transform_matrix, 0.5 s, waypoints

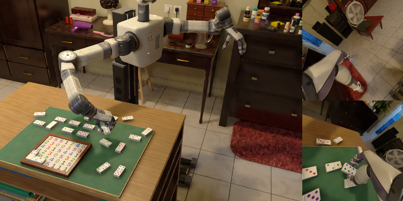R 297 -615 894, 3 6 -100, 47 88 7, 25, tips 15 26 124, 24 65 125, 6 65 125, -10 42 56, -22 41 51. L 569 213 1111, 0 0 -100, -100 0 0, 96, tips 15 12 123, 21 -106 124, 4 -106 125, -13 -107 122, -28 -104 102. Base. Camera 1151 -1399 1814, -50 67 -55, 80 60 2
right matrix: -0.885 0.465 0.033 0.297 0.466 0.882 0.061 -0.615 -0.001 0.069 -0.998 0.894; gripper: 0.025; thumb: 0.015 0.026 0.124; index: 0.024 0.065 0.125; middle: 0.006 0.065 0.125; ring: -0.010 0.042 0.056; little: -0.022 0.041 0.051
left matrix: 0.000 -1.000 0.000 0.569 -1.000 0.000 -0.001 0.213 0.001 0.000 -1.000 1.111; gripper: 0.096; thumb: 0.015 0.012 0.123; index: 0.021 -0.106 0.124; middle: 0.004 -0.106 0.125; ring: -0.013 -0.107 0.122; little: -0.028 -0.104 0.102
base: 0.000 0.000 0.000

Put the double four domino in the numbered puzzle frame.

right matrix: -0.027 0.994 0.105 0.247 1.000 0.026 0.004 -0.684 0.002 0.106 -0.994 0.896; gripper: 0.010; thumb: 0.016 0.037 0.121; index: 0.023 0.060 0.124; middle: 0.006 0.061 0.123; ring: -0.010 0.043 0.055; little: -0.022 0.042 0.051
left matrix: 0.000 -1.000 0.000 0.569 -1.000 0.000 0.000 0.214 0.000 0.000 -1.000 1.110
